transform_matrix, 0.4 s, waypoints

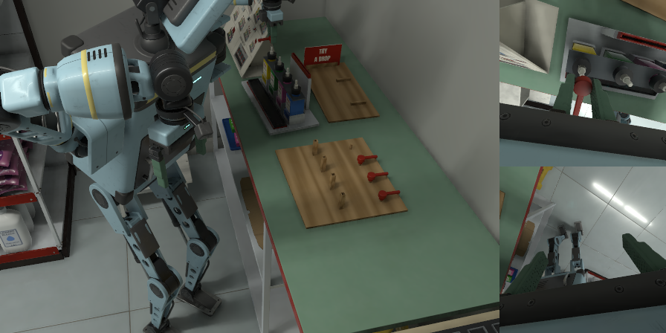R 356 -244 429, 0 0 -100, 0 -100 0, 110. L 7 672 217, 2 2 -100, 78 -63 0, 24. Base. Camera 888 -787 1091, -42 62 -67, 83 56 0
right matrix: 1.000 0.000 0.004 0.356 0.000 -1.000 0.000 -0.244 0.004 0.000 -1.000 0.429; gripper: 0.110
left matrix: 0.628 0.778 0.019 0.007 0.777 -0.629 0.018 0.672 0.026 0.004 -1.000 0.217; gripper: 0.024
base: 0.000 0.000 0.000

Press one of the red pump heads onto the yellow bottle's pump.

right matrix: 1.000 0.000 0.001 0.356 0.000 -1.000 0.000 -0.244 0.001 0.000 -1.000 0.429
left matrix: 0.638 0.770 0.019 0.007 0.769 -0.638 0.022 0.674 0.029 0.000 -1.000 0.200; gripper: 0.001
base: 0.000 0.000 0.001
